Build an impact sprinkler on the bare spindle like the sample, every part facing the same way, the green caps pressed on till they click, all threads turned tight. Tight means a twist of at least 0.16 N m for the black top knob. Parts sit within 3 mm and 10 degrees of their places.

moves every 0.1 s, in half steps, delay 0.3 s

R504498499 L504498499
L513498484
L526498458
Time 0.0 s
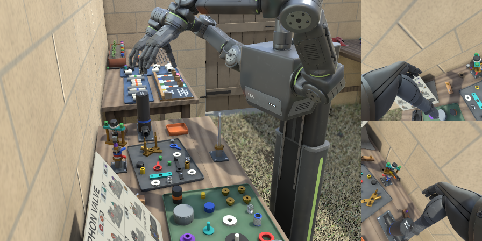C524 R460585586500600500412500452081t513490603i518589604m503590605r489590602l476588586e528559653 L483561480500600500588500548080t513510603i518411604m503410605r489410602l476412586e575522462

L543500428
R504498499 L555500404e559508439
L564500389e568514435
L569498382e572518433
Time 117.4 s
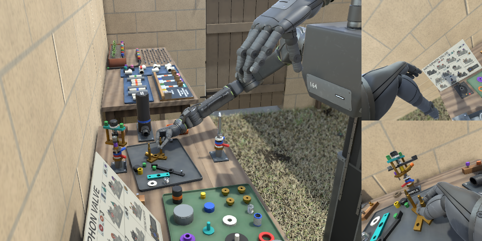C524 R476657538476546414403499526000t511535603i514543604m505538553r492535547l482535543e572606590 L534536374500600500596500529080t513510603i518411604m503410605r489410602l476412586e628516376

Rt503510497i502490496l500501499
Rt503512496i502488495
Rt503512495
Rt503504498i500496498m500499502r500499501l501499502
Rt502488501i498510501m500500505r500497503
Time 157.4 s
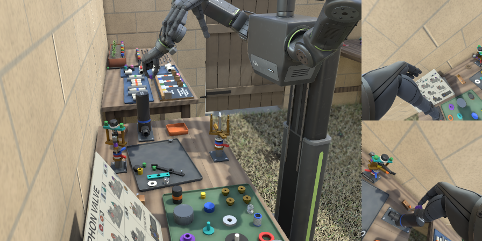C524 R471592565498598521400499495002t513529604i513550605m505537553r491536547l481535543e511518626 L503535448500600500596500529080t513510603i518411604m503410605r489410602l476412586e597515450

R651502424500474498500e547452401
R651502426500474498500e552458395
R653508427500474498500e551472393
R650518428500472498500e535498392
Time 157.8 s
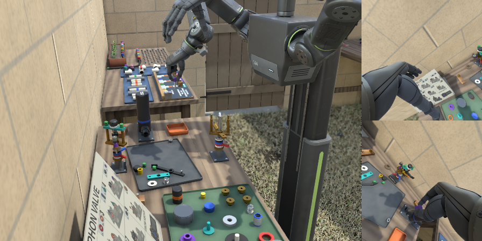C524 R498592551494598520402499479002t513529604i513550605m505537553r491536547l481535543e519507609 L503535447500600500596500529080t513510603i518411604m503410605r489410602l476412586e597515450

R637544436500472498500e494548395
R611580446498472498500e452604399
R577610463499474496500e436634410
R546624478496476497500e443636427
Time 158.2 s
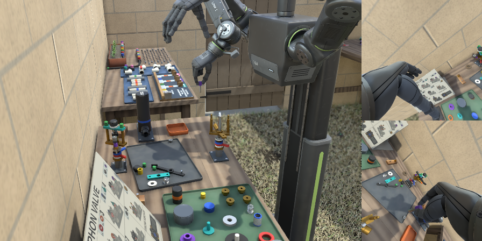C524 R519593540492598520406499466002t513529604i513550605m505537553r491536547l481535543e525503596 L503535447500600500596500529080t513510603i518411604m503410605r489410602l476412586e597515450

R524620490496480497500e458618446
R514608498498482500500e470602460
R510590502498486500500e478582474
R506572503498488500500e485566483
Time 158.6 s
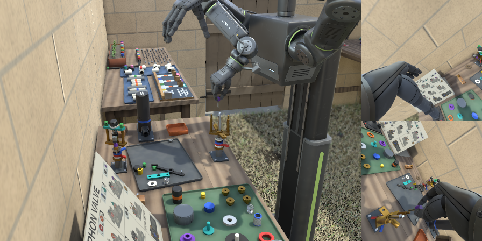C524 R533607532489598519412500453002t513529604i513550605m505537553r491536547l481535543e517520581 L503535447500600500596500529080t513510603i518411604m503410605r489410602l476412586e597515450

R504550503e490546490
R502528502t501511496i502489496e492526497
R502512502500498500500t500507498i501493498
Rt500506498i501494498m500500501r500500501l501500501
